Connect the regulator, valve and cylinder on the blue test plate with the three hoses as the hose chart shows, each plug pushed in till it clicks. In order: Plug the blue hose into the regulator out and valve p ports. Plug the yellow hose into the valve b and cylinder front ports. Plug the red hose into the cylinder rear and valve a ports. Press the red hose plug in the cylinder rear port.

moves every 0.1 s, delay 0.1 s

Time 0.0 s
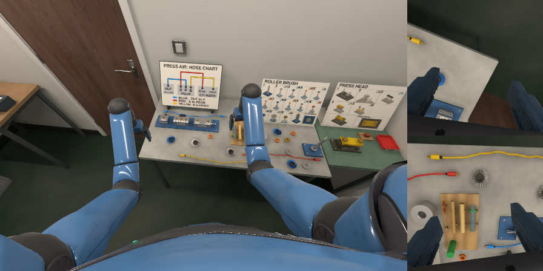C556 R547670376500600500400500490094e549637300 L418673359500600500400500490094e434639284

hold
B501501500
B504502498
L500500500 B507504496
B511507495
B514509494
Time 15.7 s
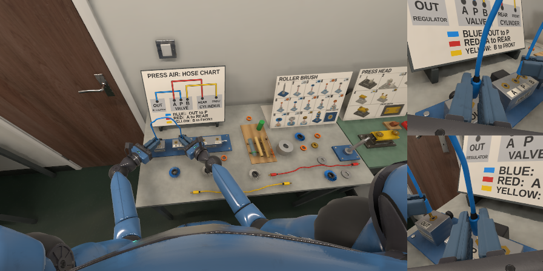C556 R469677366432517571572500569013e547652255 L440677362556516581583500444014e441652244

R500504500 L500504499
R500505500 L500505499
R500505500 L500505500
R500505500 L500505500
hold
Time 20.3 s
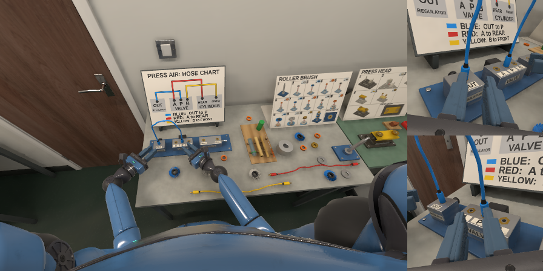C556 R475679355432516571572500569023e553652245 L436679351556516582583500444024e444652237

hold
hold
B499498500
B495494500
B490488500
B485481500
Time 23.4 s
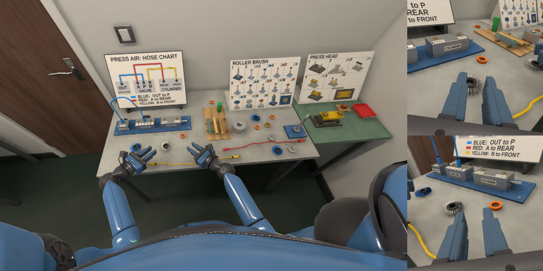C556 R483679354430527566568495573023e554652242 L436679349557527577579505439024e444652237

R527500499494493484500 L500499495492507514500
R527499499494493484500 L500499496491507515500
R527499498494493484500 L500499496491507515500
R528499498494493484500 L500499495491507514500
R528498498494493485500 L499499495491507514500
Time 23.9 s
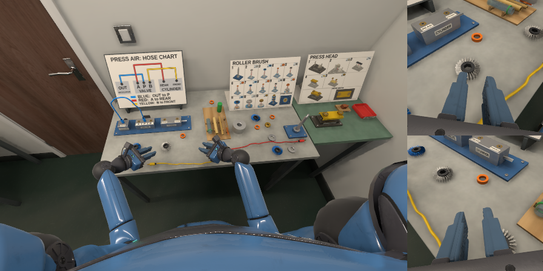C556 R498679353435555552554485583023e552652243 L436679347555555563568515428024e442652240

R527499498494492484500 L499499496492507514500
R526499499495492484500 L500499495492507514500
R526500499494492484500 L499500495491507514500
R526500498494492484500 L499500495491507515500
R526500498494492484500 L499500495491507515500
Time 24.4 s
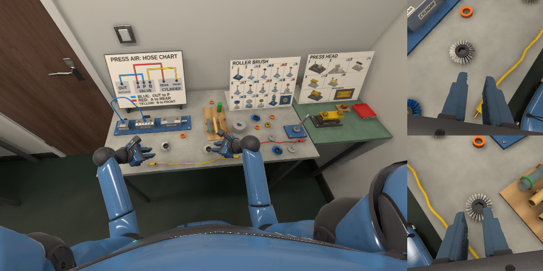C556 R514679352449578537537481591023e550652252 L435679344544578545553519417024e440652246

R525501498494492485500 L499501495491507514500
R524502498494492485500 L499502495491507514500
R522503498495492484500 L499503495491507514500
R521503498495493484500 L499504495491507514500
R521504498494493484500 L499504496492507514500
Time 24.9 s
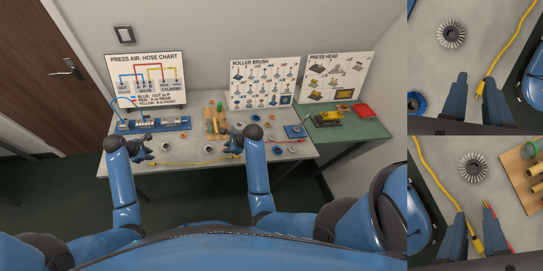C556 R527680350470593522518483597023e550652261 L434680341525593526536516408024e439651252

R519505498494492484500 L499505496492507514500
R518506497494492484500 L499507496491508514500
R516507498494493484500 L499508495491507514500
R514509498494493484500 L499509496491507515500
R512510498495493485500 L499510497492507514500
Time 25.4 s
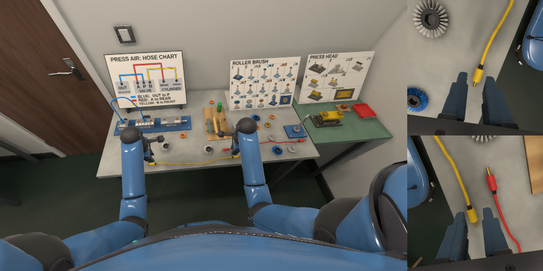C556 R538684349498600508500492600023e548650268 L434684339501600508519508402024e441650258

R510511498495494486500 L499511497492506513500
R508513498496496489500 L499512497494505510500
R505512499498497494500 L499512499497503506500
R502507499499498497500 L500508499
hold
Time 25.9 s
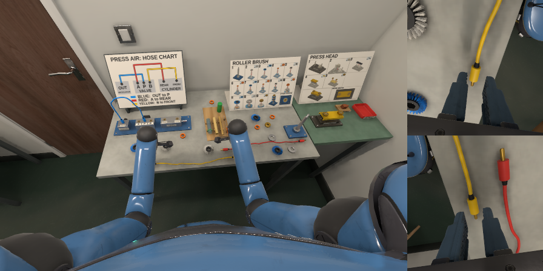C556 R542690348516599502491500600023e547650270 L433690338483598498509500400024e443650261

hold
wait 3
R499500501 L499500501
hold
hold
hold
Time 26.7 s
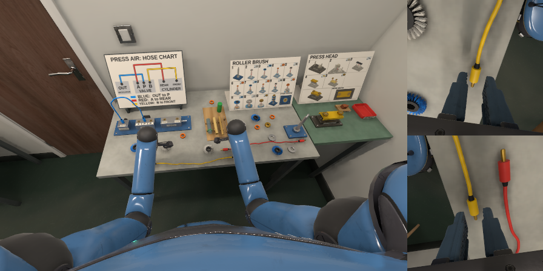C556 R542690348517598501490500600023e546650271 L433690338482598498509500400024e443650261

R498501499 L500506500
R497503498500501501500 L499512499
R498509498 L499515499
R499515499 L499515500500501500500
R500516499 L499513499
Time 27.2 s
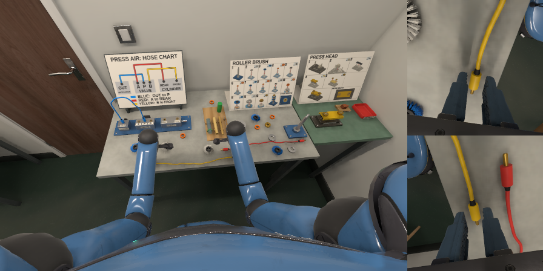C556 R541693348517599501491500600023e546650270 L433696338482598498509500400024e443650260

R500515499 L500509499
R500511500 L500505500
R500506500 L500503500
R500503500
hold
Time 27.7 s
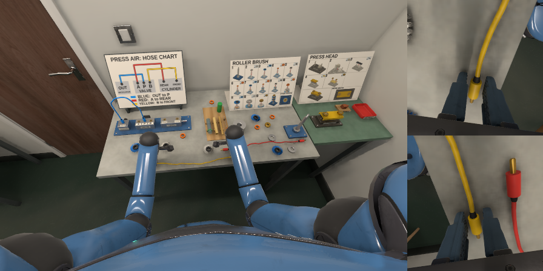C556 R541699348517599501491500600023e546650269 L433699338482598499509500400024e443650259

hold
R500501499500500500477 L500501500500500500477
hold
hold
hold
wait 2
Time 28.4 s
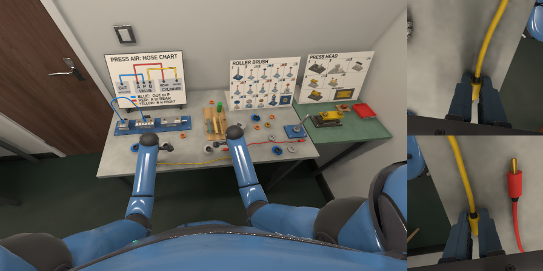C556 R541699348517599502491500600014e547650269 L433699338482598499509500400014e443650260

R500492501500500501500 L500492501500499498500
R499476501501502504500 L500475501502497496500
R497465503503504508500 L498464502506495494500
R494464504504505512500 L497464503508493490500
R490465507505506515500 L495466505509492487500
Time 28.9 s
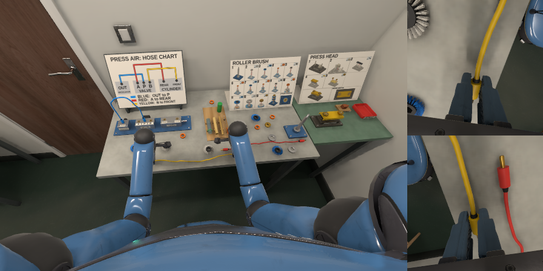C556 R540690348510599503494497600013e547650269 L432690338488599502513504401014e442650259

R486467511505506516500 L493468509510491487500
R482470515504506516500 L491470513510491487500
R478472518504506516500 L489471515510491486500
R476473518505507515500 L488473517510491486500
R475474519505507515500 L489475517510491487500
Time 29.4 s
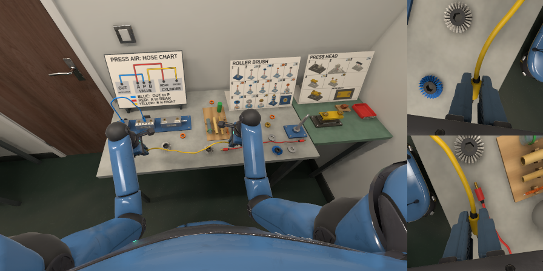C556 R531673355482597513508488599013e548649275 L428672344512597521532516407014e438649261

R473476519505506516500 L491476516511491487500
R472478518505506517500 L492477517511491487500
R471480519505506516500 L492480518510491487500
R471481519505506516500 L493482518510491487500
R470483519506507516500 L494483519511491487500
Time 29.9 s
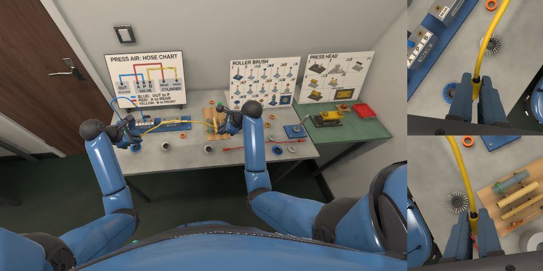C556 R516660366457586525524484596013e548647281 L423660354530586542552523418014e432648264

R468485518506507516500 L494485519511491487500
R467486517505506516500 L495487518510491486500
R467488518505506516500 L497488519511491486500
R466490518506507516500 L498490520511491487500
R465492518506507516500 L498492520510491487500
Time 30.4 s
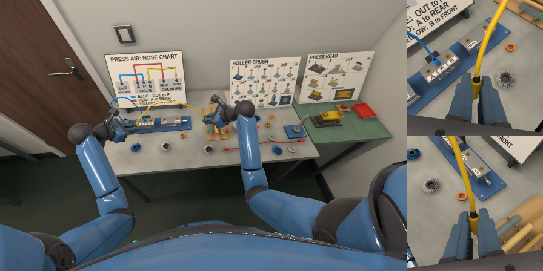C556 R499652376437567539541485590013e546646281 L420652364540566564571521433014e430648263

R465493517505506516500 L498493520510490487500
R464494517505507516500 L499494520511490487500
R463496517506507516500 L501496520511491487500
R462498516506507516500 L502498520511491487500
R463499514506506515500 L505499519510491487500
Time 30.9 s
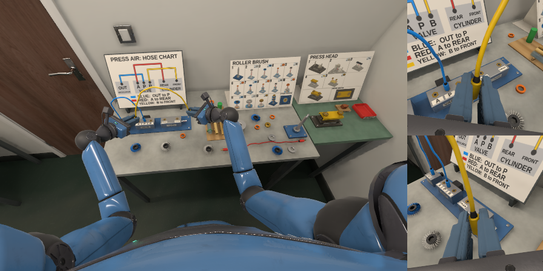C556 R479648386426541553555492583013e542646281 L420648376541541582586512451014e431649261

R465500511506506515500 L508500518510491487500
R471502508504506513500 L508502514509493490500
R478505505503504508500 L507504510506495494500
R485505502 L505503506503497497500
R494502500501500501500
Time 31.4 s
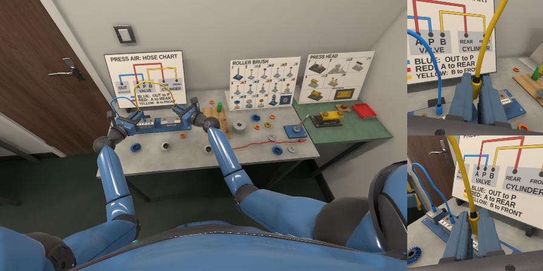C556 R462649392425518564565500576014e537645281 L423649385535519592594501465014e434650258

L501500500
hold
R500500500
hold
hold
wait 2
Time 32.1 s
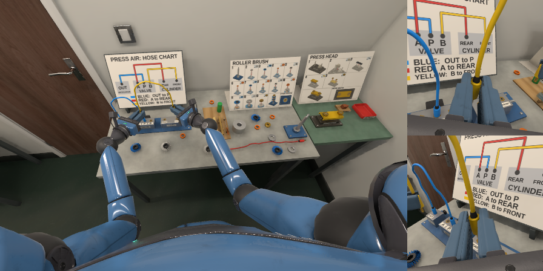C556 R460649392425517564565500576014e536645282 L423649385534518592594500465014e435650258

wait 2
R500503500e500504500 L500503500e500503500
R500510500e500510500 L500510500e500510500
R500517500e500517499 L500517500e500517500
R500522500e500521499 L500523500e500520500
R500525500e500521499 L500526500e500521500
R500523500e500521499 L500522500e500520500
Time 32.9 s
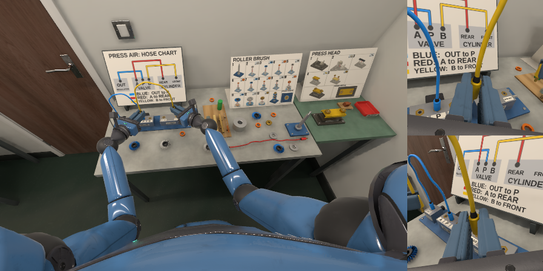C556 R460650392425517564565500576014e536645282 L423650385534518592594500465014e435650258

R500521499e500520499 L500520499e500520500
R500519499e500520500 L500519499e500520500
R500519500e500520500 L500519500e500520500
R500519500e500520500 L500520500e500520501
R500519500e500520500 L501519500e500520500
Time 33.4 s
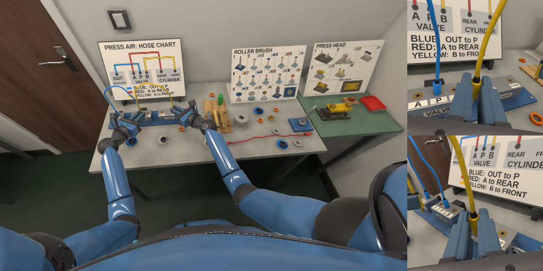C556 R460651392425517564565500576014e536646282 L423651385534518592594500465014e435651258

R500517500e500520500 L501517500e500520500
R500512500e500520500 L500512499e499519501
R500505500 L500505499
hold
hold
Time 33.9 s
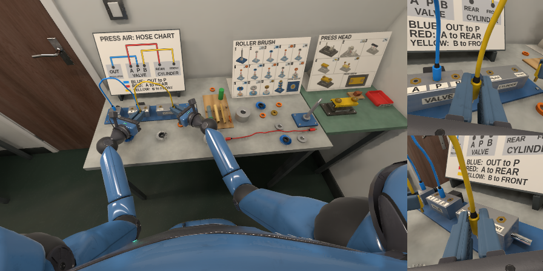C556 R460649392425517564565500576014e536645282 L423649385534518592594500465014e435650258

hold
hold
hold
L500500500
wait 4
R499500508500503500500 L495500507500499500500
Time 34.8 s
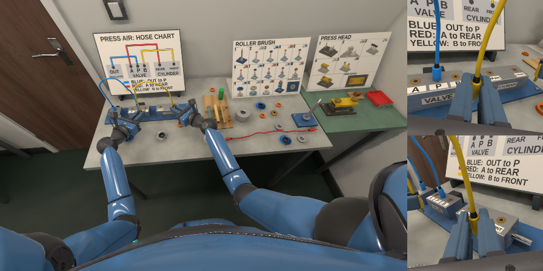C556 R460649392425517564565500576014e536645282 L423650385534518592594500465014e435650258

R499500516500507500500 L490499515500497500500
R498501522500511500500 L490499524500495499500
R498501525500513500500 L494501529500494499500
R498501522500511500500 L500501529500494500500
R499501516500507500500 L504501525
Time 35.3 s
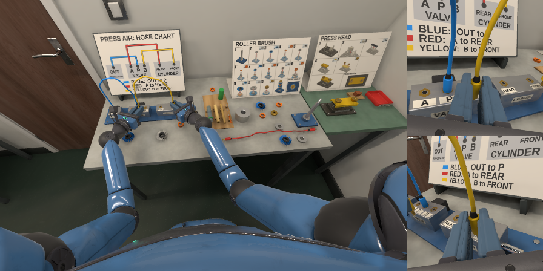C556 R459650401435517574575500566014e533643286 L420650395528517594596499471014e433648266

R500501510 L504501518500498501500
R500501506500501500500 L502501510
R500503502 L501503504
R500504500 L501504501
R500504500 L501503500
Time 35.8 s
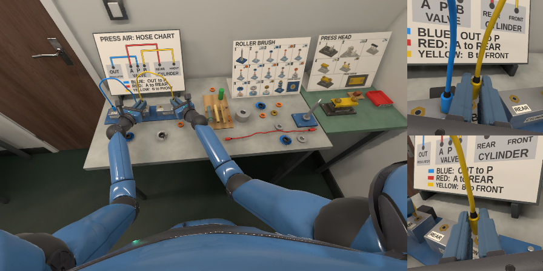C556 R459651407440517578579500561014e530640289 L421651404525518595597500475014e432645272

R500504500 L500504500
R500504500 L500505500
R500505499 L500505499
hold
L500503500
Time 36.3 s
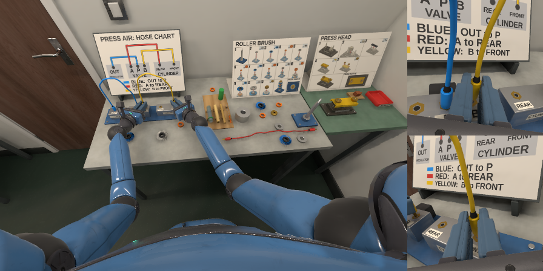C556 R459653407440516578579500561014e530640290 L421653404525517595597500475014e432645272

hold
L500502500500500500500
hold
hold
R501508499 L500507500
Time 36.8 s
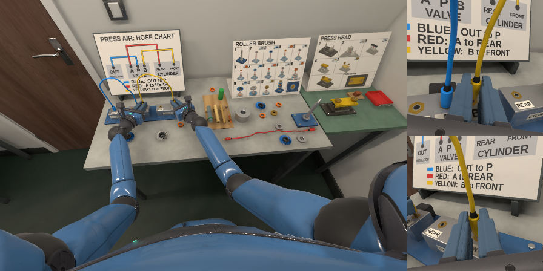C556 R459653407440516578579500561014e530640290 L421653404525516596597500475014e432645272

R501512499 L500511500
R501515499499500499500 L500514500
R500516500 L500514500
R500518500 L500517500
R500520500 L500519500
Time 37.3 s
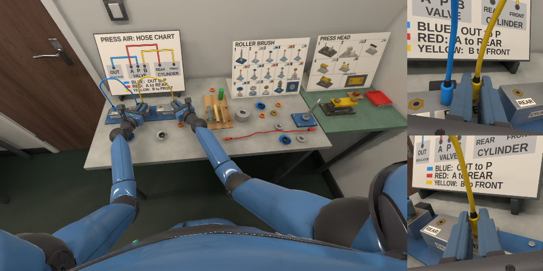C556 R458655408440513579580500560014e529640292 L421655405524514596597500475014e432645273

hold
R500518500
R500510500 L500510501
R500505500 L500505501
R500501500 L500501501
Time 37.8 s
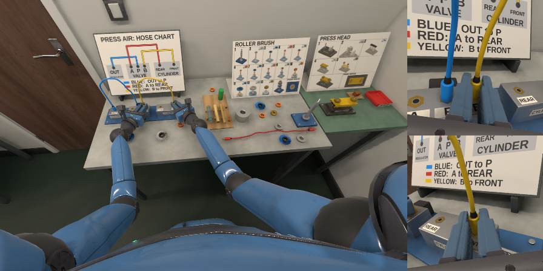C556 R458656408440514579580500560014e529640291 L421656404524515596597500475014e432645273

R500498500 L500499500
L500498500
R501497499
hold
hold
R501497499500500500510 L500498500500500500510
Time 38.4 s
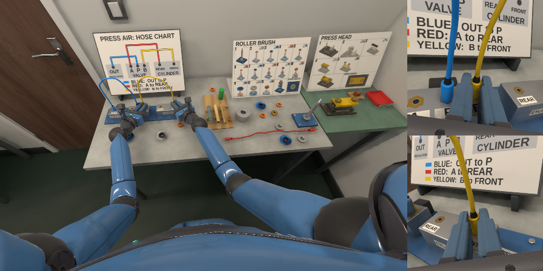C556 R459656407440517578579500561014e530640289 L421656403525517595597500475014e432645271

hold
L500498500501500500500
hold
hold
L501500499
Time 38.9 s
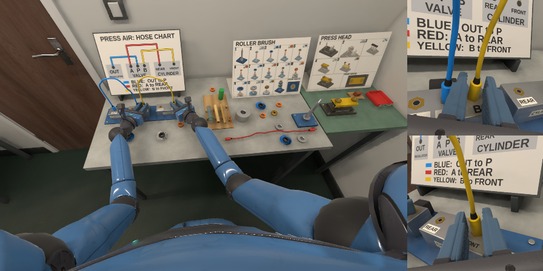C556 R459655407440517578579500561024e530640290 L421655404525517595597499475024e432645272

R504500495502500499500 L500500494501500501500
R513499487505499497500 L500498484504501502500
R520498482504497493500 L503497479502503505500
R522496484500495488500 L508496481497506510500
R524497487496493484500 L512497485493508513500
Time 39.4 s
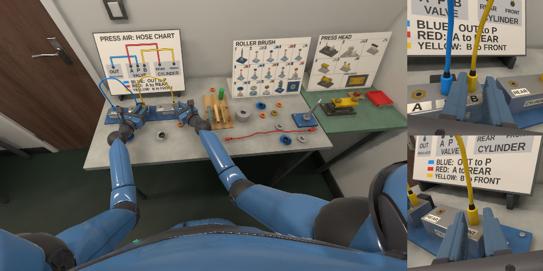C556 R464655402439517578578493562024e534644284 L422655398526515595596504473024e433647267

R529498489495493483500 L514499487490509514500
R533499489494493483500 L518499488489509514500
R538499488494493483500 L522498487489508514500
R544498487494493483500 L526498486490508513500
R548498487494493484500 L529498486490508513500
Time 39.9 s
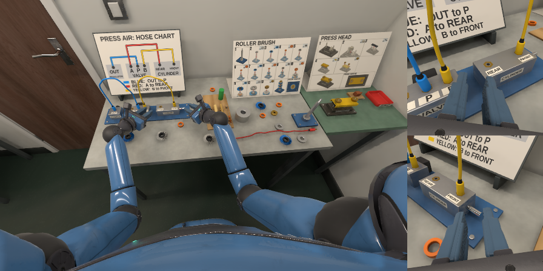C556 R481653395439542567564476573024e540646281 L431654390533539586587522456024e435648265

R550499488494494485500 L531498487490508512500
R551500489494494486500 L531498488490507511500
R552499490494495486500 L531499488490506511500
R552499490494495487500 L532500488491506510500
R552499490494495488500 L533499489492506509500
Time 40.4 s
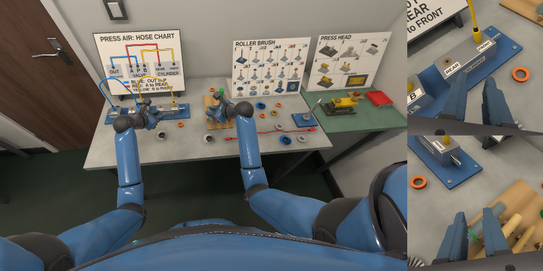C556 R509653388448565555548469582024e547646283 L447653383532562572574531440024e439647268

R552500491495495489500 L533499489492506509500
R553500492495495489500 L533500489491506509500
R553500492494496489500 L533500490491506509500
R553500492494496489500 L533500491492505508500
R553500492495496490500 L533501490492505508500
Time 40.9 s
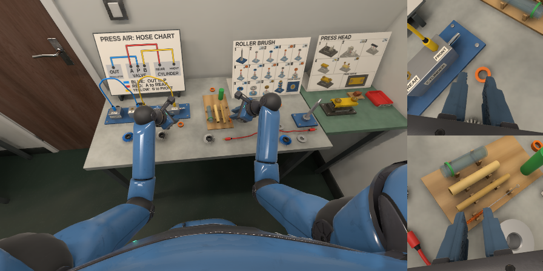C556 R537653383459580544534469589024e554644287 L465653377527578557560533427024e445645273

R553501492495496490500 L534500490493505508500
R553501492495496490500 L534501490492505508500
R553501492495496490500 L534501491492505508500
R553502493495496490500 L534501491492506508500
R553502493495495490500 L533502491492506507500
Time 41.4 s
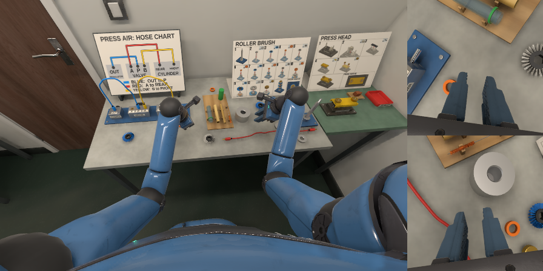C556 R567653378472590533521472594024e564640293 L484653372518589543548530418024e455642280

R553502493495495490500 L534502491492505507500
R553503494495496490500 L534502491492505508500
R553504495495496490500 L534502491492506508500
R553504494494495489500 L534503491491506508500
R553503493494495489500 L534504491491506509500
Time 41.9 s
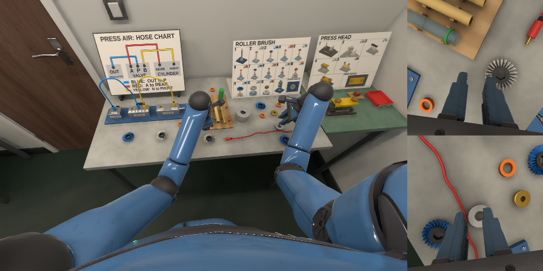C556 R596655375486597522508479597024e574635297 L503655367508596527535523409024e467635287

R553503493494495488500 L534505491491506509500
R553505494493494487500 L534506491490507510500
R552508496492494487500 L534508491489508510500
R549510498493494486500 L532509492488508510500
R540511499494494488500 L525510493490506509500
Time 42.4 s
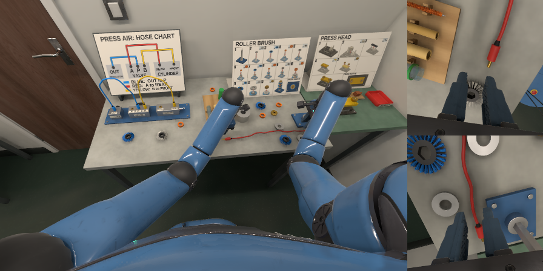C556 R626658371506599508494492599024e583628302 L522658362492599508519510402024e483622294

R526511501495496493500 L516511495493504505500
R513508502 L508509497
hold
L500501500
L500500500500500500500
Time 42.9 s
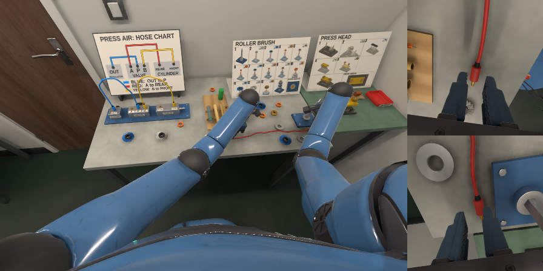C556 R639663371517599502487500599024e586624305 L530663359483599498512500401024e490611298

hold
hold
R500504500500500500508 L500503500
R499507500 L500507499
R499509500500501500500 L499510499
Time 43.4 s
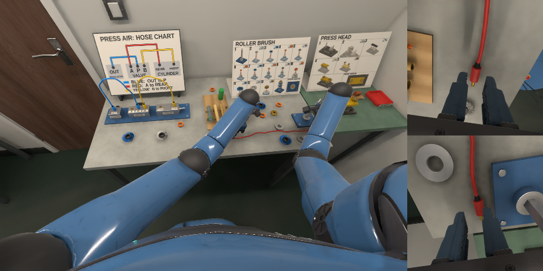C556 R639664371517599502487500599024e586624304 L530664359483598498512500401024e491611298

R499510500 L500510499
R500511500 L500510500
R500511500 L500510500
R500510499 L500510500
R499509499 L500509499
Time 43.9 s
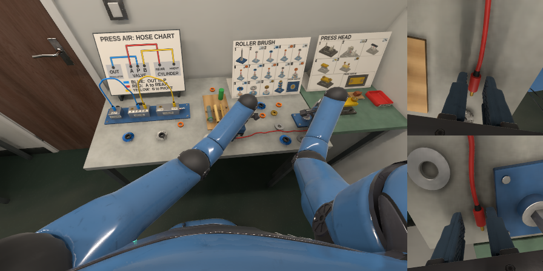C556 R638670371517599502488500599032e586625304 L530669359483598498512500401024e491611298

R500506500 L500506500
R500503500 L500504500
R500502500
hold
hold
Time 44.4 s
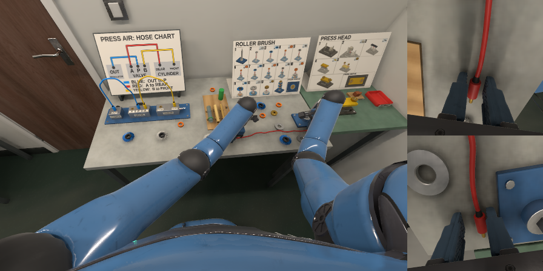C556 R638672371517598502488500599032e586626304 L530672360483599498512500401024e491611298

R500502500500500500468 L500501500500500500477
hold
hold
hold
hold
hold
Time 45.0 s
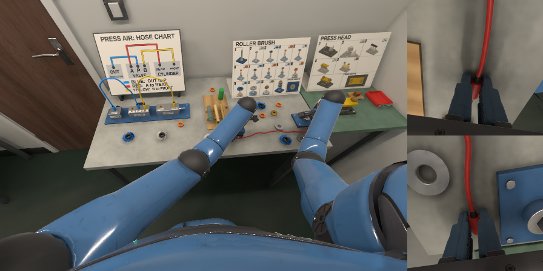C556 R638672371517598502488500599014e586626304 L530672359483599498512500401014e491611298

R498497501500501502500 L498496501501499498500
R495488501502503506500 L496487501504497495500
R487481501503505511500 L489481501507494491500
R476480501504506514500 L479481501509492488500
R464482504505506515500 L469483502509492487500
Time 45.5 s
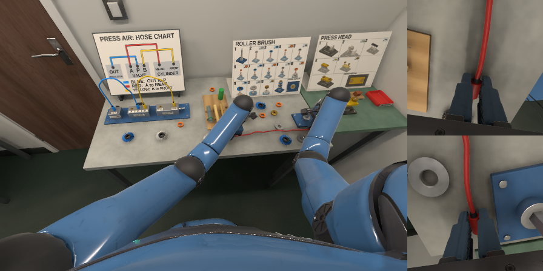C556 R635668371508600504493497600013e586625303 L528667359491600503517505402014e485619294

R453485506505506516500 L461485504509492487500
R446487507504506515500 L456487505509493488500
R444489507503506514500 L454489506508493489500
R444490507504505513500 L454490506507493490500
R444491507504505513500 L455491506507494490500
